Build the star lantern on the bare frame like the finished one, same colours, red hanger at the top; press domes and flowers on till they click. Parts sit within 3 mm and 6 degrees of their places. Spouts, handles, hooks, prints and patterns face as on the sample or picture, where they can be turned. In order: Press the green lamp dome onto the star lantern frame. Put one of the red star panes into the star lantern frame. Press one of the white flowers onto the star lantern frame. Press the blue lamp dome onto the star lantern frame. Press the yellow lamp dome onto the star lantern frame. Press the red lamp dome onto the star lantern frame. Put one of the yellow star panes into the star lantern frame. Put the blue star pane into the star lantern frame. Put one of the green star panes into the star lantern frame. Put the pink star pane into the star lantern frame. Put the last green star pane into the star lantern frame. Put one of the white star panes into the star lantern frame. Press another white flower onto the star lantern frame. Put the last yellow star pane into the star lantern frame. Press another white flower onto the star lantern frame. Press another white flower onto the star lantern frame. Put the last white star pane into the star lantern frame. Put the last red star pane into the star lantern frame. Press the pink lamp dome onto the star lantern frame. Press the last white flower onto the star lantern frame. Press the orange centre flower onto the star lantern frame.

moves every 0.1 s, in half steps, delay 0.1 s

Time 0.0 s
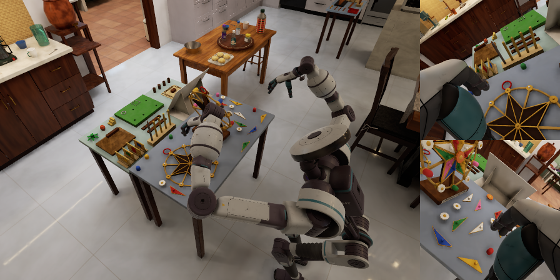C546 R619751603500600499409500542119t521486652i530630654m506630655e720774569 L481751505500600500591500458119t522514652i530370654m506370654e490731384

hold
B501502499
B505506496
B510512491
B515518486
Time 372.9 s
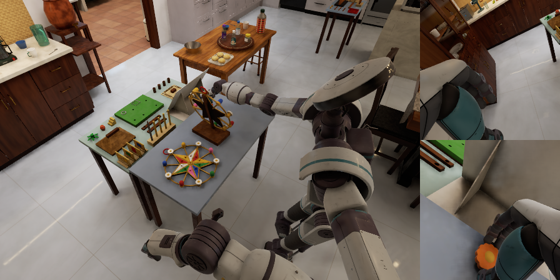C546 R491817656498600502415497553044t521525653i534589654m509591654e595746565 L471689318496600501595504469050t521477653i534407655m509407655e594664254

Ri498485497m499486496
Rm500485496
hold
hold
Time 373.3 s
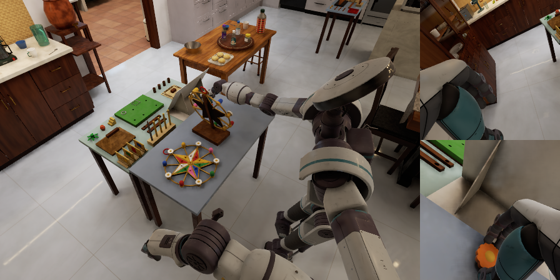C546 R491817656498600502415497553043t521526653i534589655m509590654e595746565 L471689318496600501595504469050t521477653i534407655m509407655e594664254

R501486498
R503468495
R511442480
R518424461
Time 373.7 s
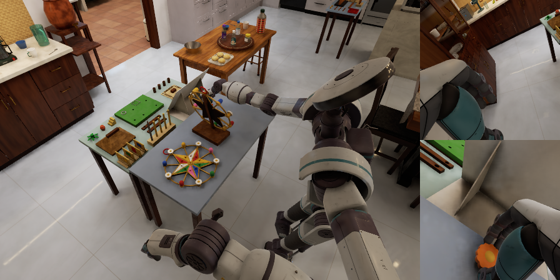C546 R491813655498600502415497553043t521526653i534589655m509590654e600747566 L471689318496600501595504469050t521477653i534407655m509407655e594664254

R525412445
R527408436501498502500 L502500499
R530408431
R531410428498498501500
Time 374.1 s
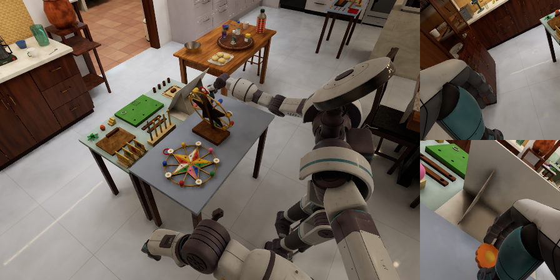C546 R496795644497600504415495552043t521526653i534589655m509590654e617751569 L471689318496600501595504469050t521477653i534407655m509407655e594664254

R530410426
R530412424498498501500
R530414424
R530414424498498501500
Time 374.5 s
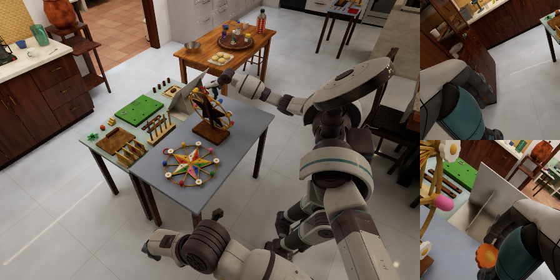C546 R502777629496600504415494552043t521526653i534589655m509590654e630751571 L471689318496600501595504469050t521477653i534407655m509407655e594664254

R530414424
R529414423498496501500
R531416422
R531416422
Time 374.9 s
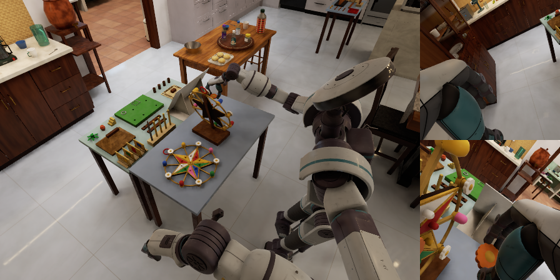C546 R508759614495600504414493550043t521526653i534589655m509590654e637748573 L471689318496600501595504469050t521477653i534407655m509407655e594664254

R529416421498498501500
R526416419498496501500
R526418417e498486509
R526418417500496500500
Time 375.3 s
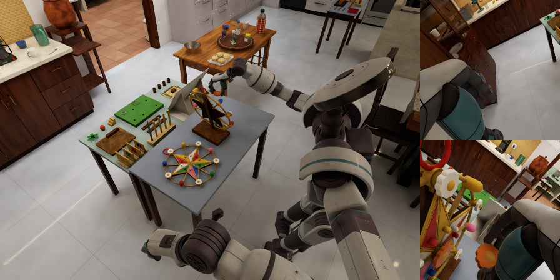C546 R514742598494600504413493549043t521526653i534589655m509590654e640745575 L471689318496600501595504469050t521477653i534407655m509407655e594664254

R523420416
R520424413500496500500
R516428406499496502500
R510438401499496502500
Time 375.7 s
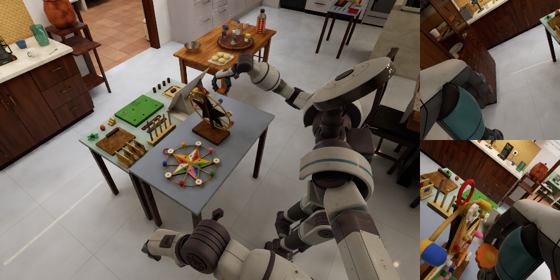C546 R519726580493600505412491547043t521526653i534589655m509590654e637741577 L471689318496600501595504469050t521477653i534407655m509407655e594664254

R498456394499496502500
R486476389501496502500e452484508
R472508391501498502500e458484506
R464534400501502502500e455504495
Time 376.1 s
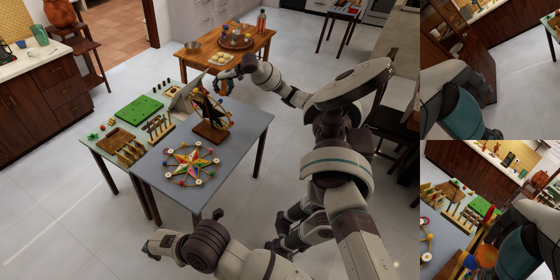C546 R518719558490599506411489545043t521526653i534589655m509590654e628738578 L471690318496600501595504469050t521477653i534407655m509407655e593664254

R454556409
R451568419498502501500
R446578430498504501500
R446584437498504501500
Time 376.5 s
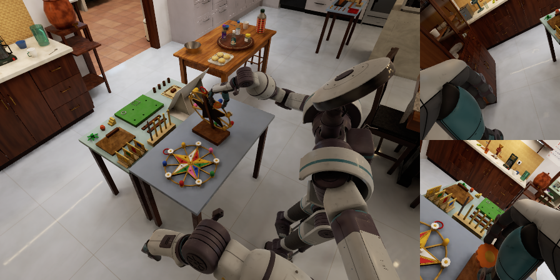C546 R509730540490599506412488547043t521526653i534589655m509590654e617746572 L471689318496600501595504469050t521477653i534407655m509407655e594664254

R446588443498504501500
R447588447500506500500
R444590452499506498500
R443592454498506499500
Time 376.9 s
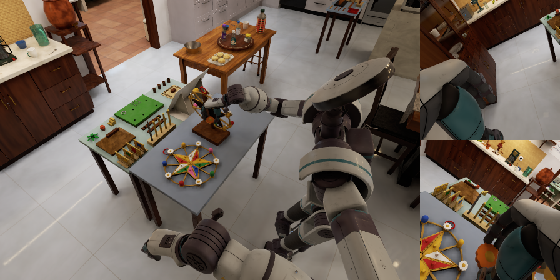C546 R498749529491599506414489550043t521526653i534589655m509590654e609757562 L471689318496600501595504469050t521477653i534407655m509407655e594664254

R442594459498506499500
R442596461498506499500e472538454
R442596465499506498500e472534454
R442596467499508498500e471534452
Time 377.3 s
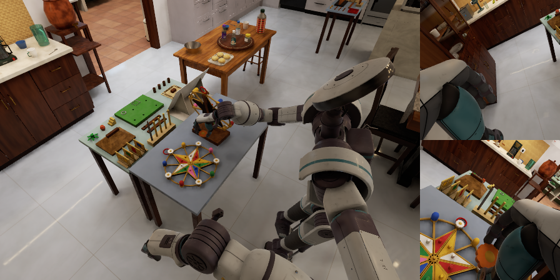C546 R486768520493600505416492554043t521526653i534589655m509590654e603765553 L471689318496600501595504469050t521477653i534407655m509407655e594664254

R442598467498508499500e473538445
R443600469497506497500e474544435
R446600472497506497500
R449598475498506499500
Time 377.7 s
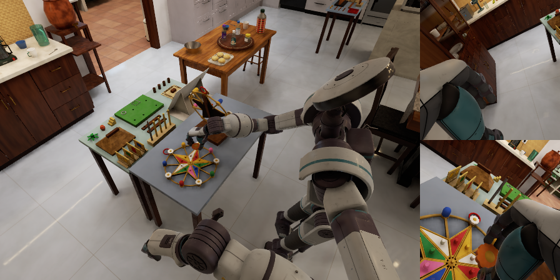C546 R474788513496600504419495558043t521526653i534589655m509590654e597773540 L471689318496600501595504469050t521477653i534407655m509407655e594664254

R459586481498506501500
R471570488498504501500
R486552496500502500500
R496538499
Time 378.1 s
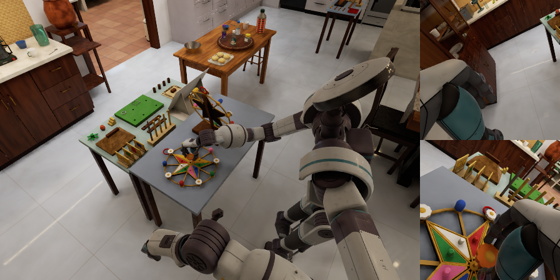C546 R467805509498600502421497561043t521526653i534589655m509590654e595777533 L471689318496600501595504469050t521477653i534407655m509407655e594664254

R501520502
hold
hold
hold
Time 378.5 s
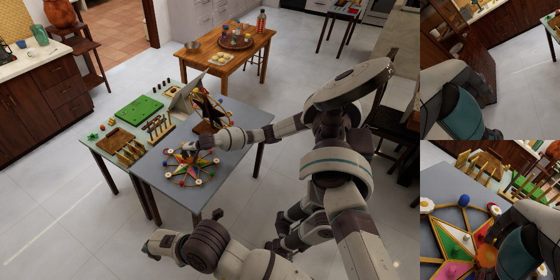C546 R467808509498600503421497561043t521526653i534589655m509590654e596778532 L471689318496600501595504469050t521477653i534407655m509407655e594664254

hold
R500502500499504498500
R500504500499506498500e493498498
R499508498
R500510500
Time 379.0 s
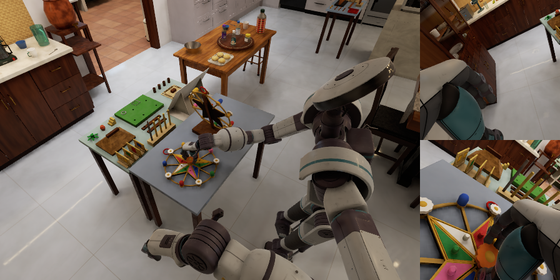C546 R467809509499600503422497563043t521526653i534589655m509590654e595777532 L471689318496600501595504469050t521477653i534407655m509407655e594664254

R500512500
R500510500
R500506500
hold
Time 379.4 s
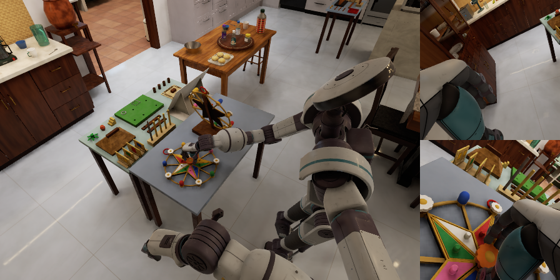C546 R467811509499600503422497563043t521526653i534589655m509590654e595778531 L471689318496600501595504469050t521477653i534407655m509407655e594664254

hold
hold
R500502500
R500506500
R500510500
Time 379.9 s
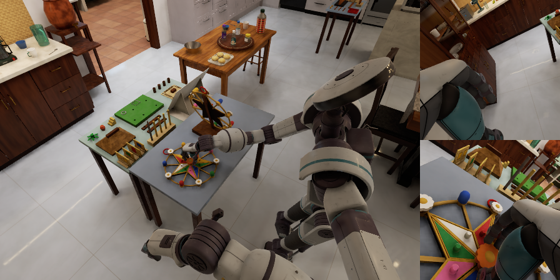C546 R467811509499600503422497563043t521526653i534589655m509590654e595778531 L471689318496600501595504469050t521477653i534407655m509407655e594664254

R500510500
R500510500
R500514500
R498518501
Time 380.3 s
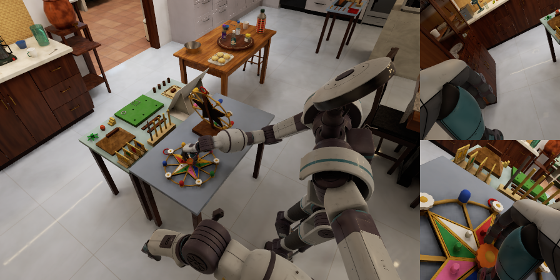C546 R467812509498600503422497563043t521526653i534589655m509590654e596778531 L471689318496600501595504469050t521477653i534407655m509407655e594664254

R498520501
R498520501
hold
R498502501
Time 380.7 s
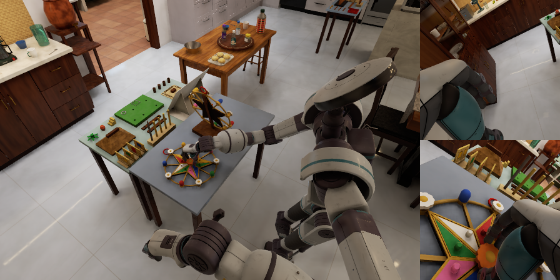C546 R467813509498600503423497563043t521525653i533588654m509589654e596778531 L471690318496600501595504469050t521477653i534407655m509407655e594664254

hold
L496500501
hold
hold
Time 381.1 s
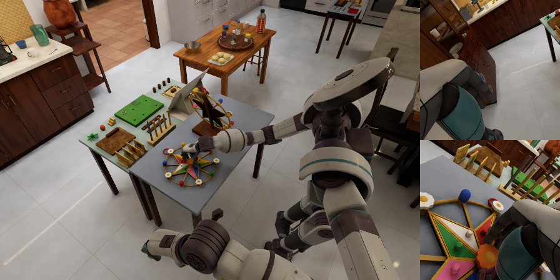C546 R467813509499600503423497563043t521525653i533588654m509589654e596779531 L471690318496600501595504469050t521477653i534407655m509407655e594664254

hold
Rt502518496i499491498m500492498
Rt500503500i500499500m500499500
R500504500t500499500i500501500m500501500
hold
Ri500501500m500501500
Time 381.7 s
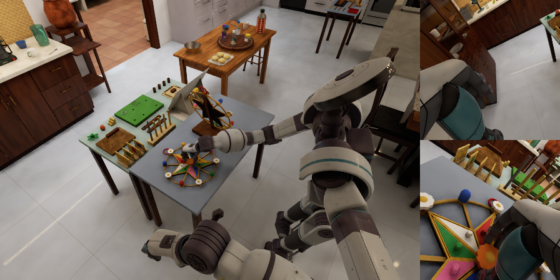C546 R467813509499600503423497563047t521523653i534590655m509591654e596779531 L471690318496600501595504469050t521477653i534407655m509407655e594664254

R500504500t501500500i500501500m500501500
Rt500498500i500503500m500503500
hold
R500496500m500501500
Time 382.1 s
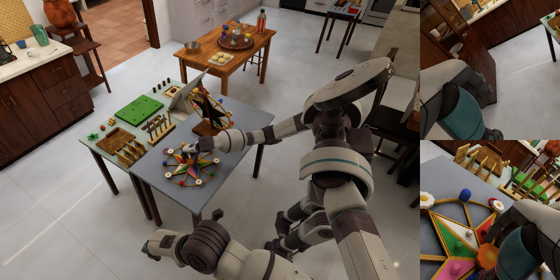C546 R467813509499600503422497563051t521521653i534593655m509594654e596779531 L471690318496600501595504469050t521477653i534407655m509407655e594664254

R502482499
R511466501t500498500i500503500m500502500
R527450500500496500500t500495500i500507500m500506500
R549444498500492500500t500492500i500509500m500509500
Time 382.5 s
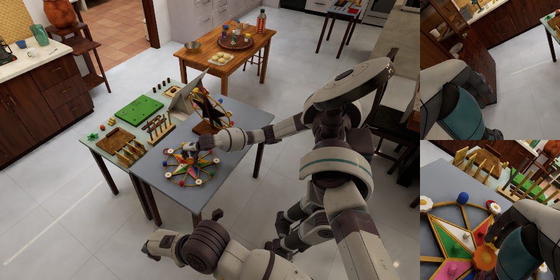C546 R469807509498600502422497562057t521519653i534596655m509596654e597778533 L471690318496600501595504469050t521477653i534407655m509407655e594664254

R577448498501486502500t500491500i500509500m500509500e562492546
R598454494501486504500i500506500m500506500e580492551
R607454494501490502500e581492547
R604446484e564494533
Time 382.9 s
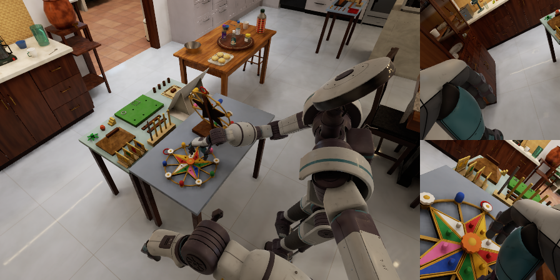C546 R487796508495600503417494556074t521511653i534605655m509605654e611776542 L471690318496600501595504469050t521477653i534407655m509407655e594664254

R600440477499502496500e546496520
R595436470499508496500e530500510
R591436471499512496500e519502501
R583440471499512496500e510504497
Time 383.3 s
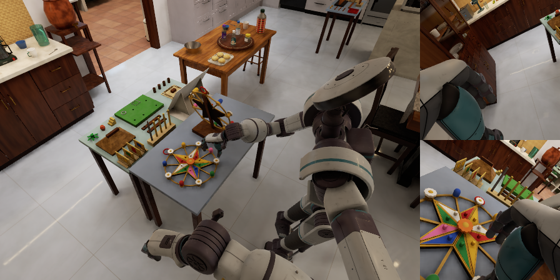C546 R506783503496600503419495559074t521510653i534605655m509605654e619776545 L471690318496600501595504469050t521477653i534407655m509407655e594664254

R566452476499510496500
R545468484499508496500
R521486492
hold
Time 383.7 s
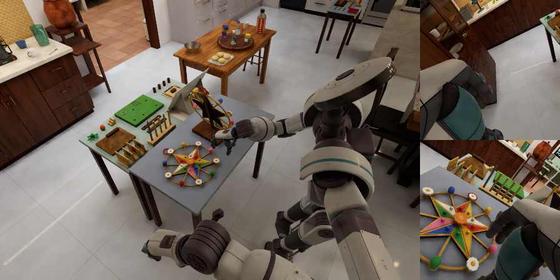C546 R517776500497600502423496563074t521510653i534605655m509605654e620777544 L471690318496600501595504469050t521477653i534407655m509407655e594664254

hold
R500500500
hold
hold
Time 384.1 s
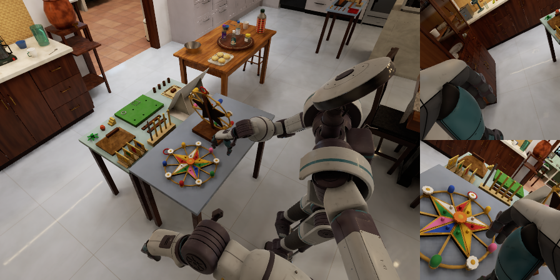C546 R517776500497600502423497563074t521510653i534605655m509605654e619777544 L471690318496600501595504469050t521477653i534407655m509407655e594664254

hold
hold
hold
hold
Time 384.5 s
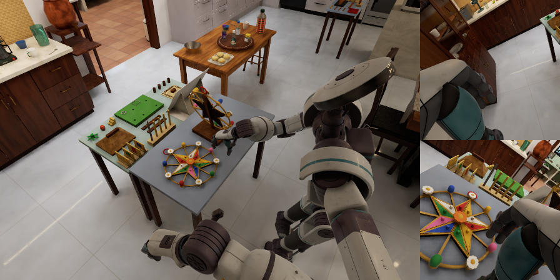C546 R517776500497600502423497563074t521510653i534605655m509605654e619777544 L471690318496600501595504469050t521477653i534407655m509407655e594664254

hold
hold
hold
hold
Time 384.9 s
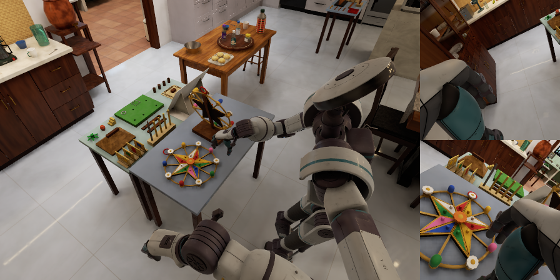C546 R517776500497600502423497563074t521510653i534605655m509605654e619777544 L471690318496600501595504469050t521477653i534407655m509407655e594664254

done
